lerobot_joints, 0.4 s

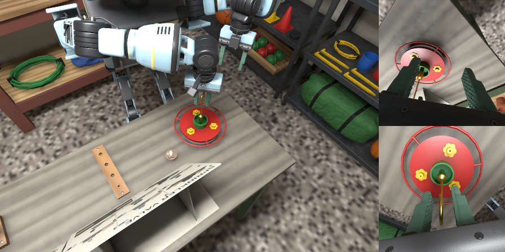R joints 151 -8 -109 65 -54 84 100, 515 94 167, 0 1 -100, -56 -83 0, 28. L joints 149 63 -87 123 -69 91 -162, 427 246 210, 17 -18 -97, 71 70 0, 62. Torso joints 327. Base. Camera 1002 -168 833, -51 23 -83, 39 92 1
{"right_j1.pos": 151.5, "right_j2.pos": -8.0, "right_j3.pos": -108.5, "right_j4.pos": 64.6, "right_j5.pos": -54.2, "right_j6.pos": 83.8, "right_j7.pos": 100.1, "right_grip.pos": 25, "left_j1.pos": 148.6, "left_j2.pos": 62.9, "left_j3.pos": -87.0, "left_j4.pos": 123.2, "left_j5.pos": -69.4, "left_j6.pos": 91.2, "left_j7.pos": -162.3, "left_grip.pos": 56, "t1.pos": 326.9, "forward.pos": 0.0, "left.pos": 0.0, "turn_left.pos": 0.0}

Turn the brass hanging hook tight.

{"right_j1.pos": 147.4, "right_j2.pos": -7.0, "right_j3.pos": -101.9, "right_j4.pos": 64.0, "right_j5.pos": -60.6, "right_j6.pos": 88.1, "right_j7.pos": 52.1, "right_grip.pos": 44, "left_j1.pos": 148.7, "left_j2.pos": 62.9, "left_j3.pos": -86.9, "left_j4.pos": 123.2, "left_j5.pos": -69.4, "left_j6.pos": 91.2, "left_j7.pos": -162.3, "left_grip.pos": 56, "t1.pos": 326.7, "forward.pos": 0.0, "left.pos": 0.0, "turn_left.pos": 0.0}
